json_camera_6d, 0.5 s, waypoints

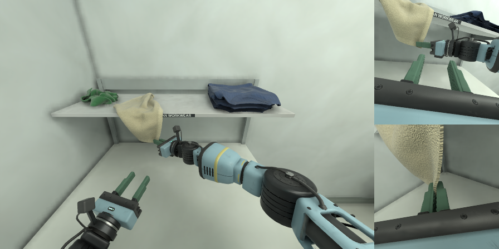R -148 81 656, -78 -14 61, 61 -36 70, 3. L -155 173 431, 30 -53 79, 95 14 -27, 46. Base. Head 0 26. Camera 1440, 0 -90 -44
{"right": {"position": [-0.148, 0.081, 0.656], "rotation": [-0.119, -0.922, -0.367, 0.614, -0.359, 0.702], "gripper": 0.003}, "left": {"position": [-0.155, 0.173, 0.431], "rotation": [-0.033, -0.837, -0.547, 0.952, 0.140, -0.271], "gripper": 0.046}, "base": [0.000, 0.000, 0.000], "head": [0.000, 0.452]}

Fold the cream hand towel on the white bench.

{"right": {"position": [-0.144, 0.082, 0.651], "rotation": [-0.110, -0.922, -0.372, 0.640, -0.352, 0.683], "gripper": 0.018}, "left": {"position": [-0.155, 0.173, 0.431], "rotation": [-0.033, -0.837, -0.547, 0.952, 0.140, -0.271], "gripper": 0.046}, "base": [0.000, 0.000, 0.000], "head": [0.000, 0.452]}
